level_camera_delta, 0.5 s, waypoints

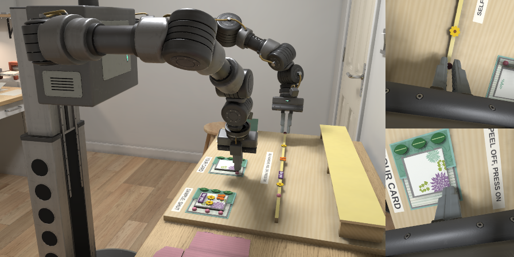R 138 431 993, 8 94 33, 97 0 -25, 0. L 346 402 1254, -10 94 -33, -96 0 28, 10. Base. Camera 474, 0 30 95, 100 0 0

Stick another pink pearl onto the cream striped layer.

R517475480498525502533 L496500494500499500490 B500500500
